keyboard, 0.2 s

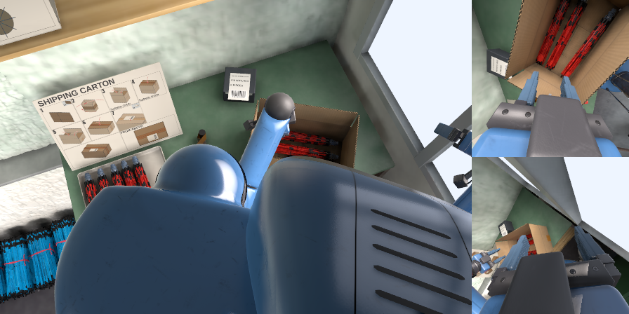R 565 969 437, -5 77 63, 88 33 -34, 94. L 131 1156 560, 9 97 22, 10 22 -97, 47. Base. Camera 1416, 0 93 37, 100 0 0

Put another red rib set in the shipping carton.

L> a53 r14 s11 q10
